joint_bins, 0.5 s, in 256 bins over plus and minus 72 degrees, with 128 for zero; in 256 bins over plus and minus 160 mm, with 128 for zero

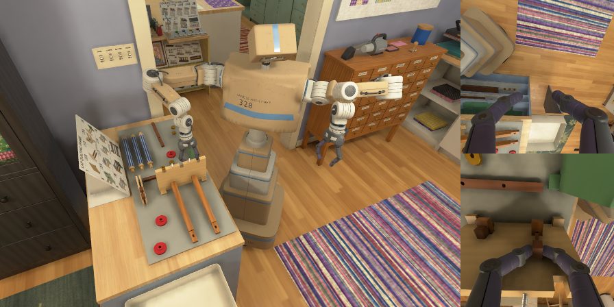R joints 103 50 -111 122 -65 -6 29, 364 -269 129, 16 14 -98, -66 75 1, 9, tips 0 -13 144, 0 12 146. L joints 145 58 -118 132 -83 24 32, 321 351 299, 17 0 -99, 61 79 10, 44, tips 0 30 146, 0 -30 146. Torso joints 495. Base. Camera 1245 164 1116, -70 -18 -69, -28 96 3

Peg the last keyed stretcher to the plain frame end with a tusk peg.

126 127 128 124 130 129 125 0 128 128 128 128 128 128 128 128 128 128 128 128 128 89 128 128 128 128 128 128 128 128 128 128
